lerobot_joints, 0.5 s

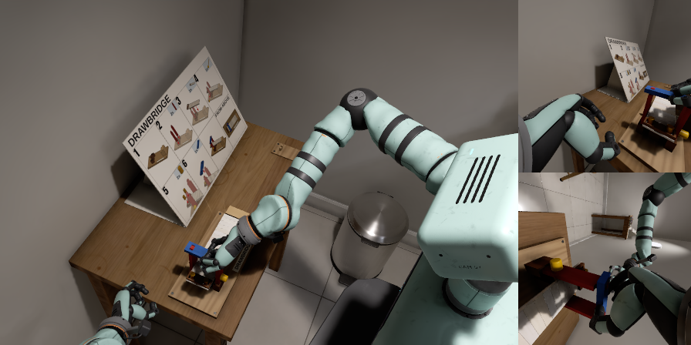R joints 84 41 -99 111 13 -35 35, 468 38 936, 74 16 -65, -21 98 0, 11, tips 14 22 91, 15 55 92, 6 37 56. L joints 26 42 -20 89 108 -63 24, 500 174 906, -23 -71 -67, -95 32 -2, 11, tips 15 -23 90, 14 -56 92, 5 -37 62. Torso joints 289. Base. Camera 145 404 1842, 31 -55 -78, -81 -58 8
{"right_j1.pos": 83.7, "right_j2.pos": 41.3, "right_j3.pos": -99.1, "right_j4.pos": 111.3, "right_j5.pos": 12.7, "right_j6.pos": -34.7, "right_j7.pos": 34.8, "right_grip.pos": 14, "right_thumb_x.pos": 13.8, "right_thumb_y.pos": 22.1, "right_thumb_z.pos": 90.5, "right_index_x.pos": 14.8, "right_index_y.pos": 54.6, "right_index_z.pos": 91.5, "right_middle_x.pos": 5.5, "right_middle_y.pos": 36.9, "right_middle_z.pos": 56.4, "left_j1.pos": 26.3, "left_j2.pos": 42.3, "left_j3.pos": -19.9, "left_j4.pos": 88.9, "left_j5.pos": 107.6, "left_j6.pos": -63.3, "left_j7.pos": 23.8, "left_grip.pos": 14, "left_thumb_x.pos": 14.7, "left_thumb_y.pos": -22.8, "left_thumb_z.pos": 90.3, "left_index_x.pos": 14.4, "left_index_y.pos": -56.2, "left_index_z.pos": 91.8, "left_middle_x.pos": 5.2, "left_middle_y.pos": -36.7, "left_middle_z.pos": 62.1, "t1.pos": 289.1, "forward.pos": 0.0, "left.pos": 0.0, "turn_left.pos": 0.0}

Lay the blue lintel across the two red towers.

{"right_j1.pos": 82.8, "right_j2.pos": 41.1, "right_j3.pos": -99.0, "right_j4.pos": 111.1, "right_j5.pos": 12.0, "right_j6.pos": -34.7, "right_j7.pos": 34.6, "right_grip.pos": 10, "right_thumb_x.pos": 13.7, "right_thumb_y.pos": 23.3, "right_thumb_z.pos": 89.7, "right_index_x.pos": 15.5, "right_index_y.pos": 50.7, "right_index_z.pos": 89.8, "right_middle_x.pos": 5.5, "right_middle_y.pos": 37.1, "right_middle_z.pos": 56.6, "left_j1.pos": 26.3, "left_j2.pos": 42.3, "left_j3.pos": -19.9, "left_j4.pos": 88.9, "left_j5.pos": 107.6, "left_j6.pos": -63.3, "left_j7.pos": 23.8, "left_grip.pos": 14, "left_thumb_x.pos": 14.7, "left_thumb_y.pos": -22.9, "left_thumb_z.pos": 90.3, "left_index_x.pos": 14.5, "left_index_y.pos": -55.6, "left_index_z.pos": 91.7, "left_middle_x.pos": 5.2, "left_middle_y.pos": -36.9, "left_middle_z.pos": 61.6, "t1.pos": 289.1, "forward.pos": -0.1, "left.pos": 0.1, "turn_left.pos": 0.0}
